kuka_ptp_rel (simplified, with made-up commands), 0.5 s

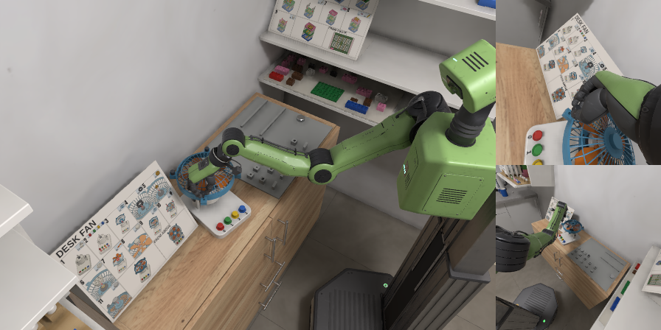R joints 50 -12 64 -79 -13, 706 -16 1009, 0 0 -100, 94 34 0, 6, tips 15 36 124, 24 56 125, 6 57 125, -11 43 56. Torso joints 756. Base. Camera 444 761 2041, 10 -66 -74, -99 -16 1

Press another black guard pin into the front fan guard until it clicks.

PTP_REL {A1 -1.22, A2 -0.03, A3 0.29, A4 1.42, A5 -0.33}
GRIP(0.0)
